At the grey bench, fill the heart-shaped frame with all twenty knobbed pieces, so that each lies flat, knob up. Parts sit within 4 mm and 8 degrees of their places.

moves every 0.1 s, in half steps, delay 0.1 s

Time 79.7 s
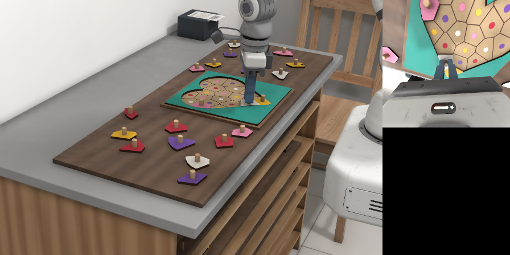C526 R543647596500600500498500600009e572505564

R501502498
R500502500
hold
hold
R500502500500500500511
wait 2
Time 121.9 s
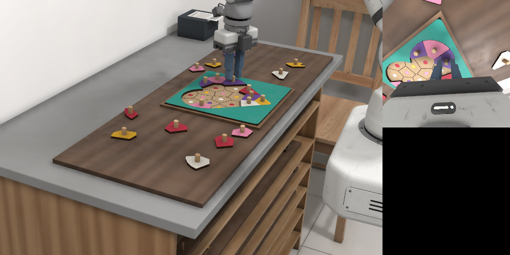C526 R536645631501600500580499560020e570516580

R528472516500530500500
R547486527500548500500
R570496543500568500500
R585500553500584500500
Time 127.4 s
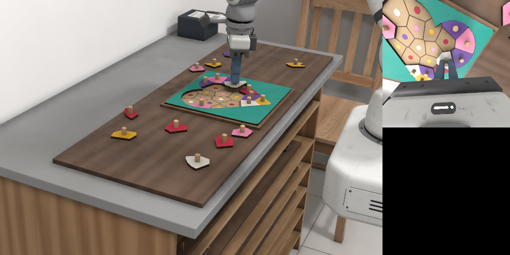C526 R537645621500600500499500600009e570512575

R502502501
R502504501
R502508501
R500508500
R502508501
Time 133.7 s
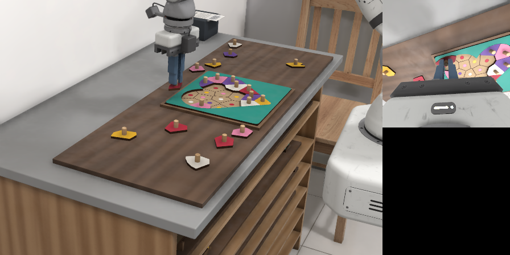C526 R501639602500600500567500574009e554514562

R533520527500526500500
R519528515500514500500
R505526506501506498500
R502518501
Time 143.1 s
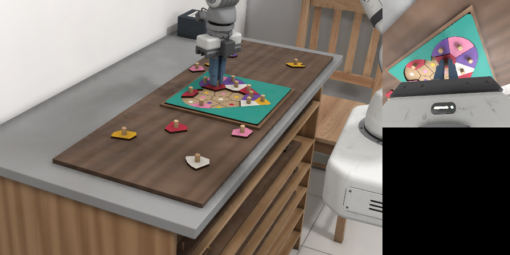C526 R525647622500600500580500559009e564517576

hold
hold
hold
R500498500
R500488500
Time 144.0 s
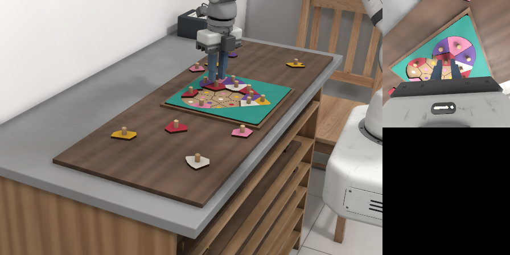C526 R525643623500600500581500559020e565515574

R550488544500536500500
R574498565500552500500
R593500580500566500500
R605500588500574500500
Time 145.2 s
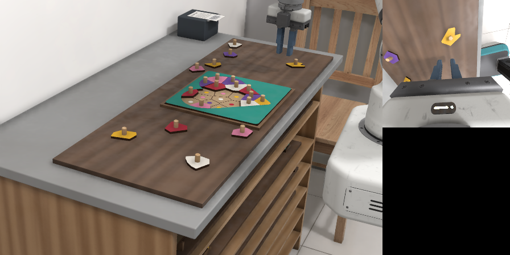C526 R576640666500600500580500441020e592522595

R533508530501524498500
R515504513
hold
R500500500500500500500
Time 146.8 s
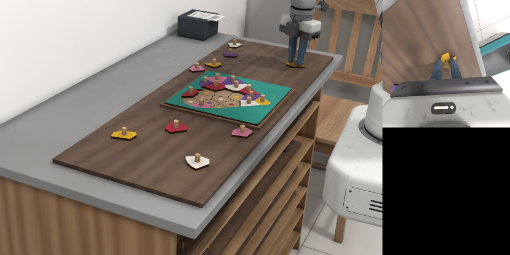C526 R585649673500600500567500425017e596530603

R500500500500500500497
hold
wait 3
R500488500
R500476500
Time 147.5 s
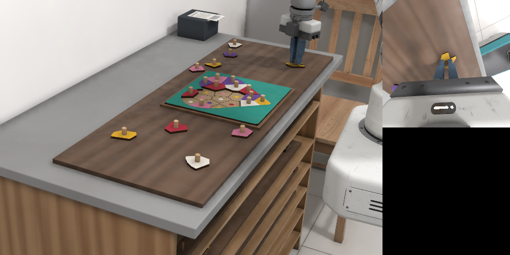C526 R585649673500600500567500425009e596530603

R497458498500498500500
R493452493500492500500
R479460481500476500500
R464476464500460500500
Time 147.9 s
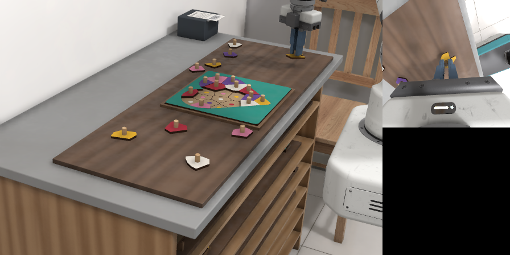C526 R584641672500600500569500428009e596526600

R441492445500438500500
R423496431500422500500
R414500420500410500500
R409500417500404500500
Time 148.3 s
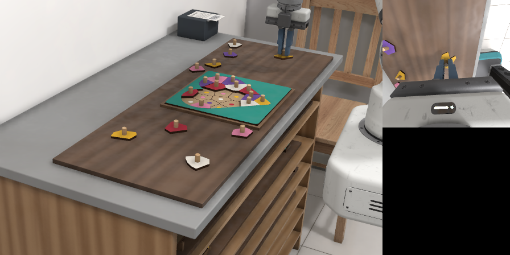C526 R571639661500600500594500465009e591520594

R409500414498400499500
R407500415498400499500
R407500415500402500500
R409502414500402500500
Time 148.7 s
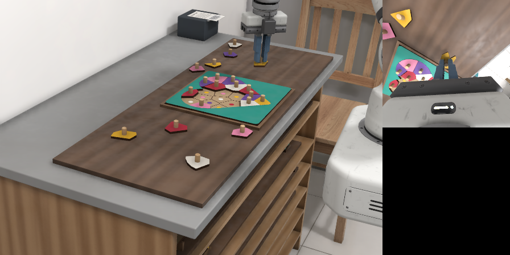C526 R553639644501600500595499533009e581515585

R409500414500400500500
R407500415498400499500
R409500417497404501500
R414500420499410502500
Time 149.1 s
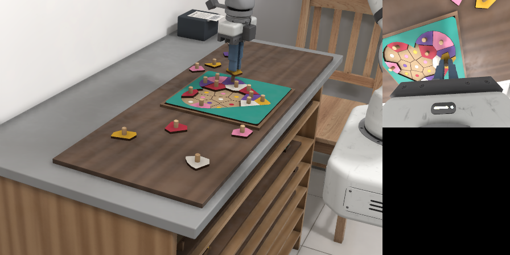C526 R534639627501600500552499585009e572512576

R430504433499422502500
R445510449500440500500
R464522468500462500500
R480528484500480500500
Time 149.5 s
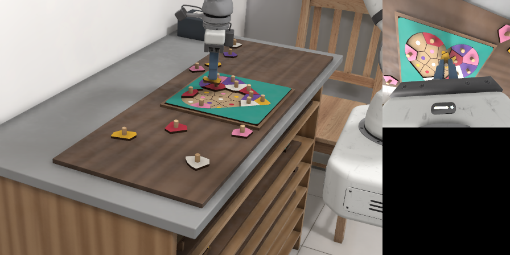C526 R521641615501600500505500600009e564512570

R495526494499492502500
R498520499
R500510500
R500504500500500500500
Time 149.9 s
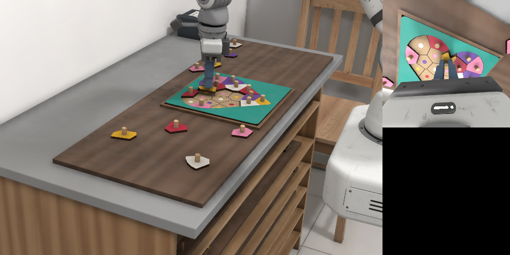C526 R519646614500600500499500600009e561515571

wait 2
R500498500
hold
R500496500
R500498500
R500502500500502500500
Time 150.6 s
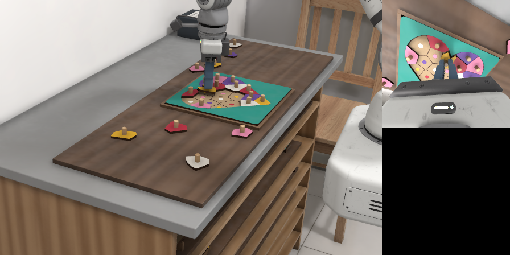C526 R519646614500600500499500600009e561515571

R500506500
R500508500
R498506503
R497504505500498500500
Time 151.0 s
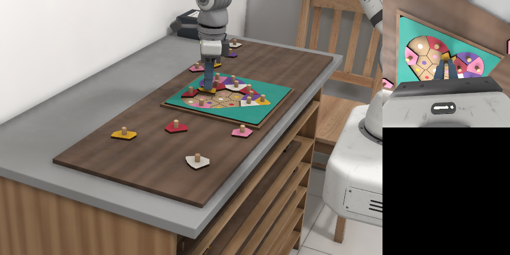C526 R519647614500600500500500600009e561515571

R498502506
hold
R499502502
hold
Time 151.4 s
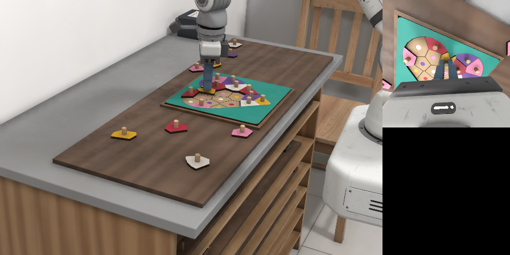C526 R519647614500600500499500600009e560516572

R500502500
hold
hold
R500500500500500500511
hold
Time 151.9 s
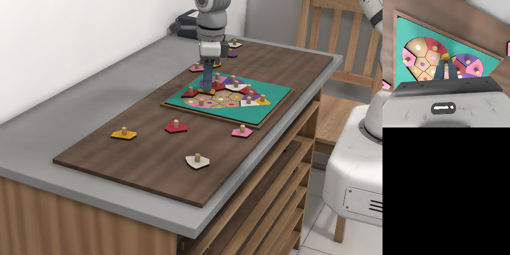C526 R519648615500600500499500600009e560516572

hold
hold
R500494500
R500484500
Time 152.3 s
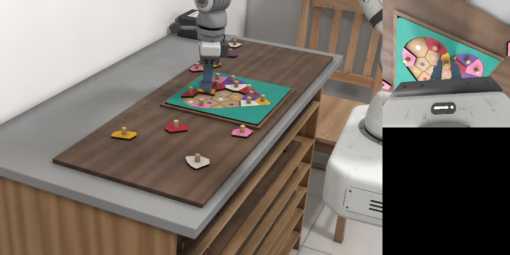C526 R519648615500600500499500600020e560516572

R502470497
R504462491
R508466474500502500500
R514480454
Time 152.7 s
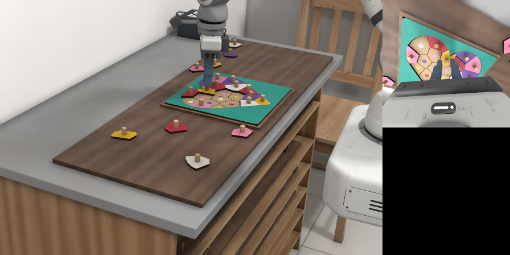C526 R519643614500600500499500600020e562514570

R523494426500504500500
R531500405500506500500
R538500388500506500500
R540500380500506500500
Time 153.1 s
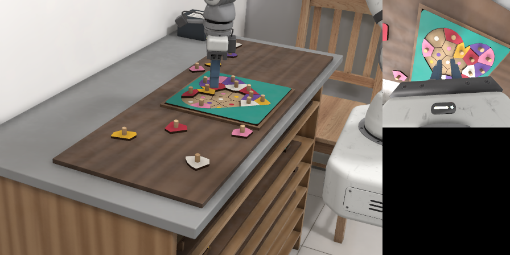C526 R523640601500600500502500600020e565507562

R541500378500506500500
R540500380498506499500
R538502388498506499500
R533504402498506499500
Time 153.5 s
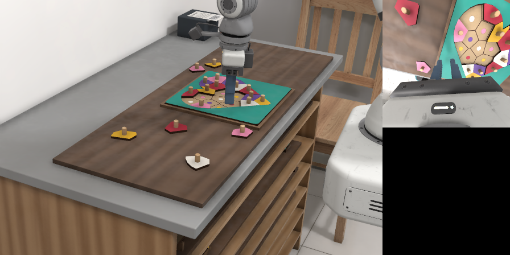C526 R531640577500600501506499600020e569500550

R524506425
R516506451
R508506474499502502500
R502504489
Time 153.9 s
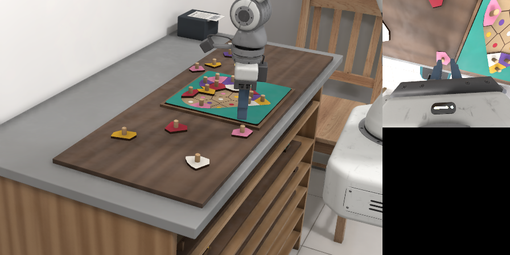C526 R536641561501600500509499600020e570498542

hold
hold
R500512500
R499524497
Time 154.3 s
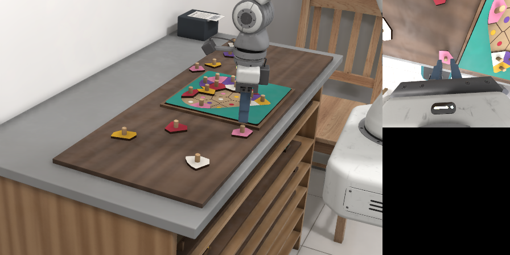C526 R537642559500600500510500600020e570497542

R499534497
R500534500500500500489
R500524500
hold
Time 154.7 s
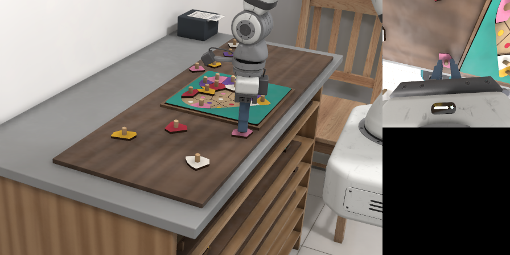C526 R537648559500600500510500600014e565501545

hold
R500502500500500500497
hold
hold
R500490500
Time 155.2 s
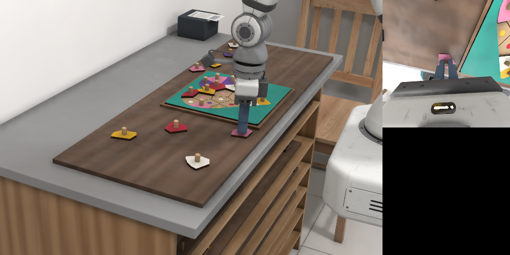C526 R537649559500600500510500600009e563502545

R502478501
R499460504
R499452512
R496460531500498500500
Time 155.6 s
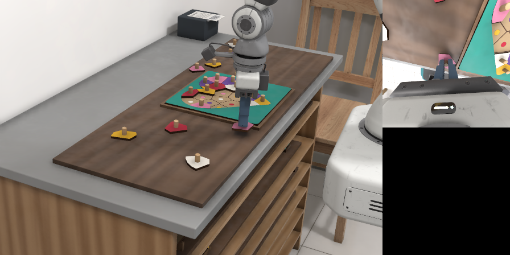C526 R537645559500600500510500600009e567499543

R495478554500496500500
R489492584501494498500
R485498608501494498500
R483500624500494500500
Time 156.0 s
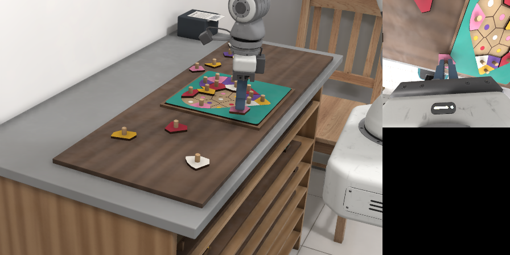C526 R535639572500600500507500600009e572498546

R483500631500494500500
R483498631500492500500
R483500624501492498500
R486504606503494499500
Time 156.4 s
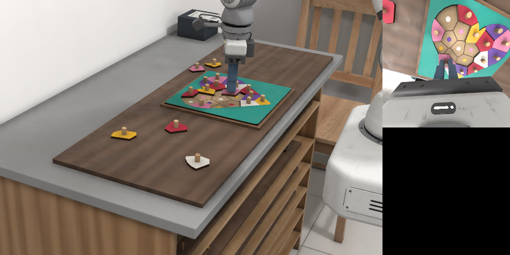C526 R532639598500600499502501600009e570503559

R488510581503496499500
R492520550
R496528527
R498526511
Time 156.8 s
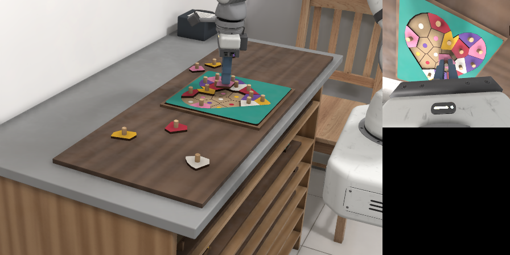C526 R530642612501600500500500600009e568509568

R499518502
R500510500
hold
hold
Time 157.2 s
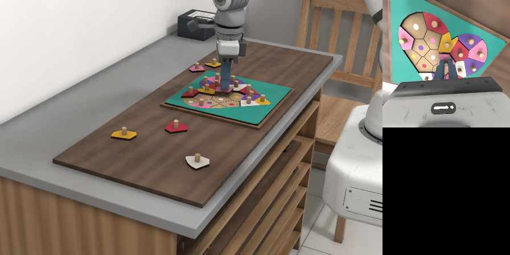C526 R530646613501600500500500600009e566512571

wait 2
R501498498
hold
R499500497
R498504499
R498508499
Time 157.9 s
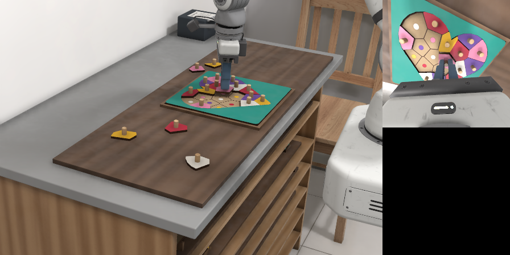C526 R530646613501600500500500600009e566512571

R499508502
hold
R498502503
hold
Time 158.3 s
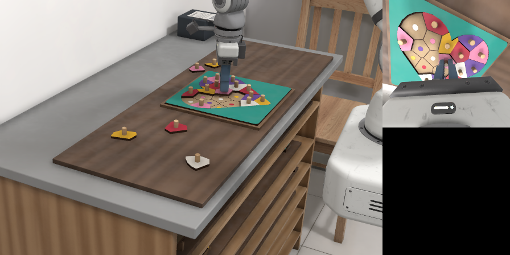C526 R529647613501600500500500600009e565513571

R499502502
R500502500
hold
R500502500
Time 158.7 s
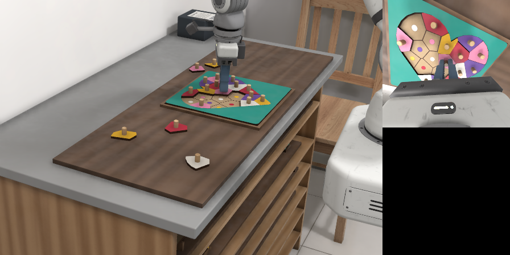C526 R529647613501600500500500600009e565513572

hold
hold
hold
R500500500500500500511
hold
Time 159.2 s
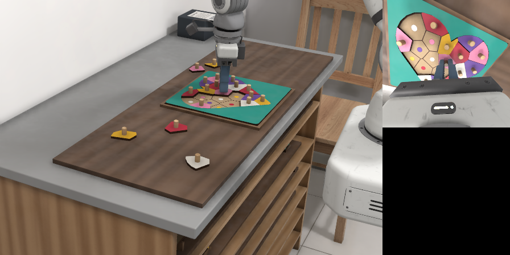C526 R529648613501600500500500600009e565513572

hold
hold
R500492500
R501482498
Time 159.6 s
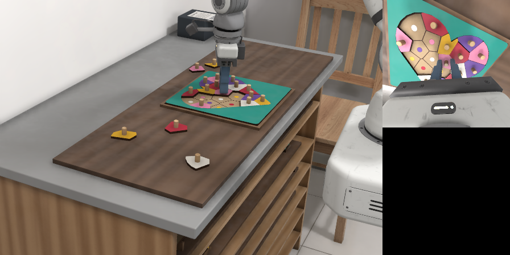C526 R529648613501600500500500600020e565513572

R502470501500502500500
R499462504500506500500
R494466515500520500500
R490482525499540502500
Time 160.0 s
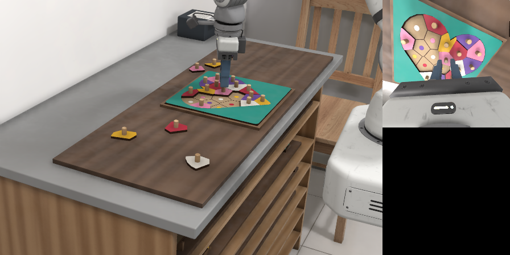C526 R529644613501600500501500600020e567510570

R486494539499562502500
R481500553500584500500
R477500562500598500500
R477500566500604500500
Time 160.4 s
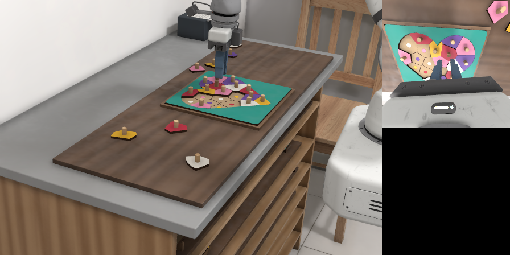C526 R527640621500600500539500592020e567512572

R477500566500606500500
R477498566500606500500
R476500568502608501500
R476500568502608501500
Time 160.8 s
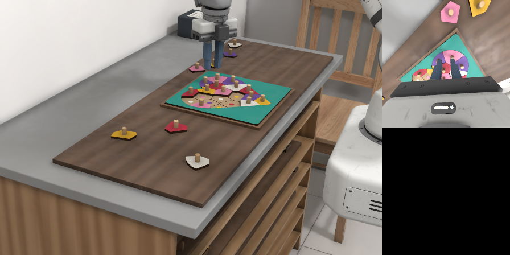C526 R522640634501600500590499543020e564519579

R474500567502608501500
R477498566501606503500
R479500563501598503500
R482504555500586500500
